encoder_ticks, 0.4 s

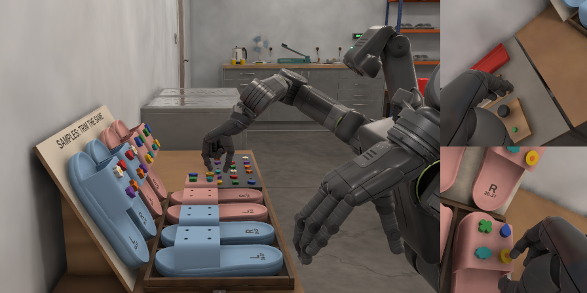R joints 141 50 -104 121 77 -92 93, 515 -216 99, 0 0 -100, 91 -42 0, 16, tips 15 25 125, 15 69 125, 6 44 74, -10 40 66, -22 39 59. L joints 138 96 -69 122 99 -102 27, 360 419 184, 0 0 -100, -100 0 0, 96, tips 15 12 123, 21 -106 124, 4 -106 125, -13 -107 122, -28 -104 102. Torso joints 105. Base. Camera 530 908 432, -2 -97 -24, -100 2 0
3652,2618,863,3430,2928,1004,3104,16,15,25,125,15,69,125,6,44,74,-10,40,66,-22,39,59,3621,3143,1258,3441,3170,888,2359,96,15,12,123,21,-106,124,4,-106,125,-13,-107,122,-28,-104,102,105,0,0,2048

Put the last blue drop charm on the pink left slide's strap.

3670,2789,898,3498,2952,1072,2856,16,15,26,125,15,68,126,6,44,75,-10,40,66,-21,39,59,3621,3144,1257,3442,3170,889,2358,96,15,12,123,21,-106,124,4,-106,125,-13,-107,122,-28,-104,102,105,0,0,2048
